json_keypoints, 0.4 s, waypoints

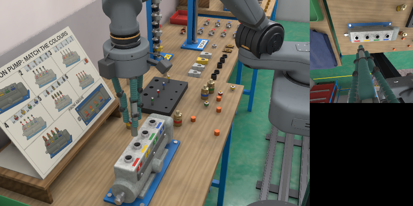R 472 344 1021, -1 0 -100, 62 -78 -1, 20. Base. Camera 182 950 1512, 30 -78 -56, -94 -34 -3
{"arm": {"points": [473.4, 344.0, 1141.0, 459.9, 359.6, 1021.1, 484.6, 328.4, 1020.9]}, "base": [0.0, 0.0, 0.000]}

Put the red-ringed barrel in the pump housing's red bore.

{"arm": {"points": [482.0, 362.7, 1141.9, 471.1, 376.4, 1021.9, 492.6, 349.1, 1021.9]}, "base": [0.2, 0.1, -0.001]}
